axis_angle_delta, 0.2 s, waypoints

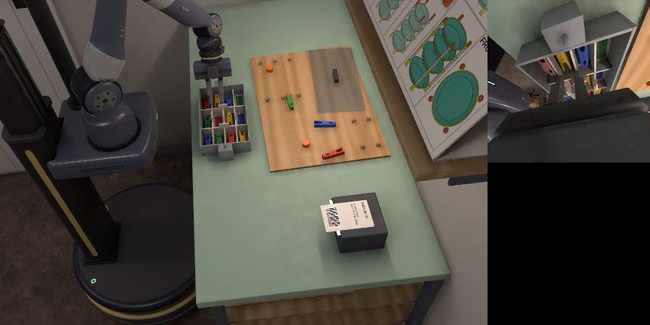R 374 79 887, -1 -44 -90, 100 -1 -1, 21. Base. Camera 458 -1029 1922, -1 63 -77, 99 -8 -8

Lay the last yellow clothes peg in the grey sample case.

position: 0.0 0.2 0.7; rotation: 1.00 -0.03 0.00 2.6; gripper: 1.8
base: 0.0 0.0 0.0
